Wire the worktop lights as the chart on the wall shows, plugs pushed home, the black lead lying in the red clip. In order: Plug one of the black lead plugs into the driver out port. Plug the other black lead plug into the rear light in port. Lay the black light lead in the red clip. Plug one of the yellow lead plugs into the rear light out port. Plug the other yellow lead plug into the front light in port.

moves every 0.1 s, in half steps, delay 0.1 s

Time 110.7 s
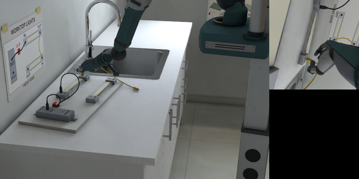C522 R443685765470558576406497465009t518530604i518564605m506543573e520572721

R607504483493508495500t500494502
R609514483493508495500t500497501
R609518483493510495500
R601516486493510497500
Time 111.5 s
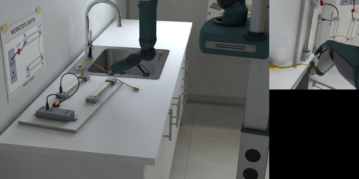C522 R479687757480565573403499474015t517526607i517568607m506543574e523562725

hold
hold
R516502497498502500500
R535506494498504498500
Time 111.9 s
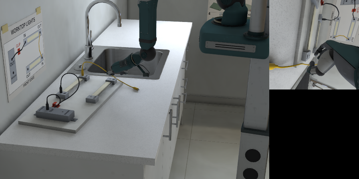C522 R480687757480565573403500474015t517526607i517568607m506543574e524562725

R549510491498504498500
R559512489496506499500
R573520487495508497500
R579524486495508497500
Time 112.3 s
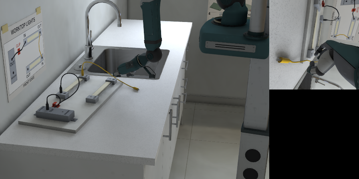C522 R489689755483567572403500477015t517526607i517568607m506543574e525562727

R571526487498508498500
R555522492498506498500
R532514496
R512506500500502500500
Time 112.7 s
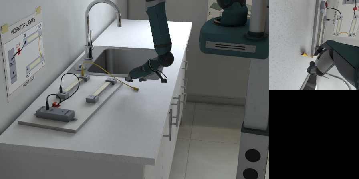C522 R504694752488570571402501483015t517526607i517568607m506543574e526567731

R502500502
hold
hold
hold
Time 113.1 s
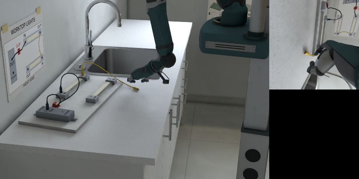C522 R506695752489570571401501483015t517526607i517568607m506543574e526568732

R491514495500498500500
R484528489500496500500
R488532490500496500500
R493528495
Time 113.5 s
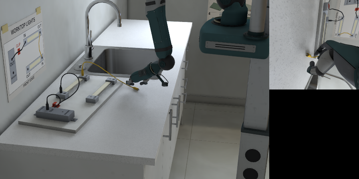C522 R504699751487570571402501482015t517526607i517568607m506543574e525571731

R497526496
R500522498
R500514498
hold
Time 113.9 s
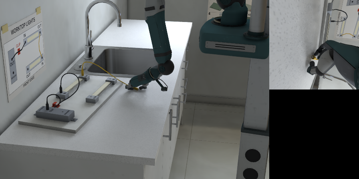C522 R503704751487569571402501481014t517526606i517568607m506543574e525577730

hold
Ri500500501
Rt501505500i500496501
hold
Ri500495500
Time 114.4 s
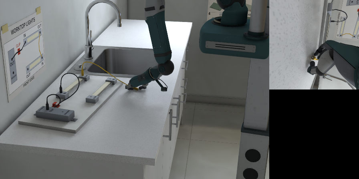C522 R503704750487569571402500481012t517528606i517567608m506543574e525577730

Ri501495500
Ri501495500
Rt501501500i501495500
Rt500497500i500495500
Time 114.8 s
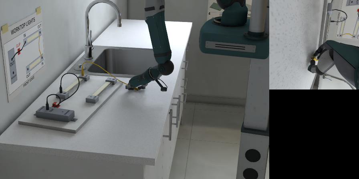C522 R503703750486569571402500481007t517531606i518564608m506543574e525577730

Ri500495500
Ri501495500
Rt500501500i500499500
Rt501505499i501497498m500500497
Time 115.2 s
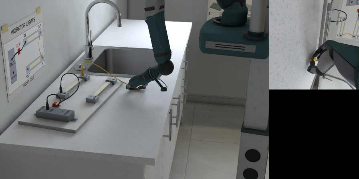C522 R503703750486569571402500481008t517529606i518560608m506543574e525577730

hold
Rm500500497
Rm500500497
Ri500498500m500500497
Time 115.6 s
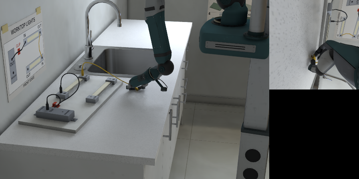C522 R503704750487570571402500481004t517533605i519560606m506543571e525577730

Ri500497500m500500497
Rt500502500m500500497
Rm500500497
Rm500500497
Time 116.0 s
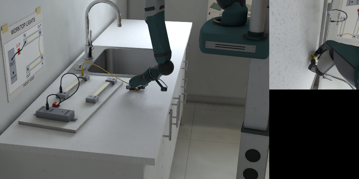C522 R503704750487570571402500481003t517534605i518559607m506544567e525577730

Rt501502500i501497500m500501498
hold
hold
R500504502487508496500i500496499
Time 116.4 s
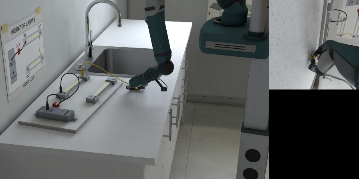C522 R503703750487569571402500481002t518534606i519559607m506544565e525577730

R497504505473516497500
R493504505461526497500
R489504506455534498500
R489504508453540500500
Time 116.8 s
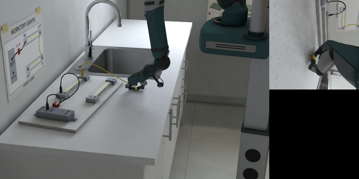C522 R502704750497584555400499496002t517534606i519557607m506544565e525571730

R489504508456544504500
R489504508459546507500
R493504505461548511500
R493504505464550515500
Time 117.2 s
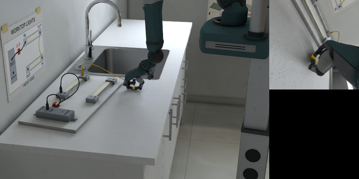C522 R500705750506597525404499528002t517534606i519557607m506544565e527565732

R491502506466550516500
R493502505469550518500
R495502505469550522500t500503499
R495502505472550525500
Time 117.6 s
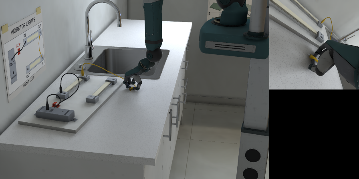C522 R498705750498600499421499561002t517534606i519557607m506544565e528565733

R493504505475548529500
R492504503477546532500
R492504503478546536500
R491504504479544540500
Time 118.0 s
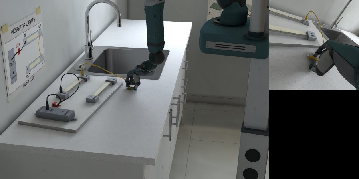C522 R496705750472595486448498586001t517535605i519557607m506544565e528568735

R491504504481540544500
R490506502486534547500
R490506502488530547500
R492504503491522542500
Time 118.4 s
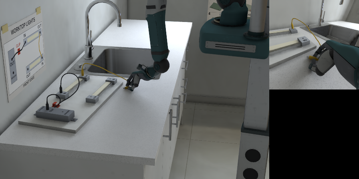C522 R492705751439578487475497597001t517535605i518558607m506544565e528577735

R494504503494516534500
R498504500497508519500
hold
hold
